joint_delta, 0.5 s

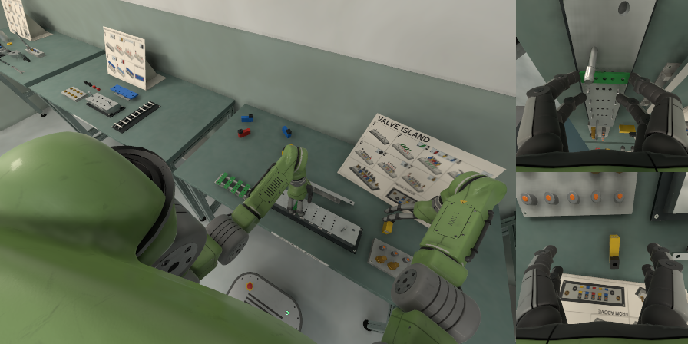R joints 12 6 67 28 135 126 33, 567 -303 100, 0 0 -100, 0 100 0, 126, tips 18 -74 147, 18 74 147, -18 74 147, -18 -74 147. L joints -9 -19 63 60 153 128 -32, 465 55 60, -2 -31 -95, 100 0 -2, 66, tips 18 44 147, 18 -38 146, -18 -32 146, -18 31 146. Torso joints 776. Base. Camera 96 36 762, 49 30 -82, 52 -86 0

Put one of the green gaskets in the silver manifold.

R500501499500500500500500i500500500m500500500r500500500 L500502492501506490505485t500497500i500503500m500498500r500502500 B500500500
